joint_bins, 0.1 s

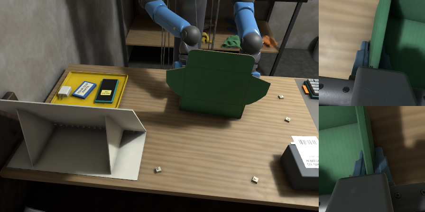R joints -34 -2 92 -22 -68 47, 472 -45 29, 50 -8 -86, -16 -99 0, 13. L joints -4 -5 94 3 -61 -6, 508 178 23, 48 -7 -88, -15 -99 0, 14. Torso joints 758. Base. Camera 1215 -101 683, -71 -4 -70, -5 100 0

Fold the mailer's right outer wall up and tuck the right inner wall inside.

128 128 126 128 129 129 29 128 128 128 128 128 128 30 128 128 128 128
